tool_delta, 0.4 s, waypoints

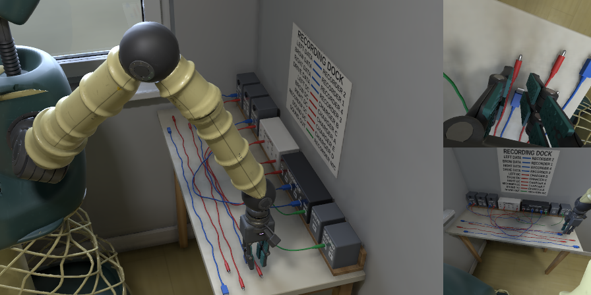R 92 1099 1005, 0 100 0, -96 0 -29, 23. Base. Camera 1904, 0 59 81, 100 0 0

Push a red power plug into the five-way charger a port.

R504497503495501501491 B500500500
